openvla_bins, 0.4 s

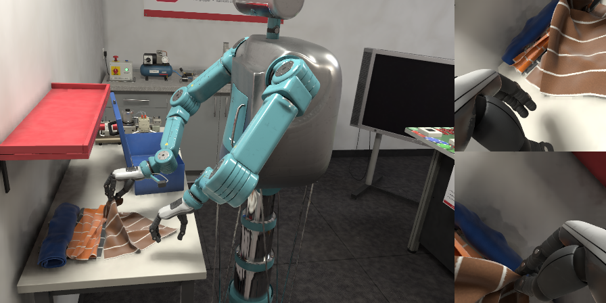R -396 155 1341, -54 82 18, -79 -43 -43, 0, tips 15 36 125, 23 47 125, 4 48 125. L -177 259 1206, -11 93 36, 98 4 21, 49, tips 15 -15 124, 21 -79 125, 4 -79 126. Base. Camera 768, 6 -93 -37

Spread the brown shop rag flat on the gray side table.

144 144 144 137 142 104 0 128 128 128 128 128 128 128 128 128 128 128 128 128 128 128 131 128 128 128 128 128 128 128 128 128 128 128 128
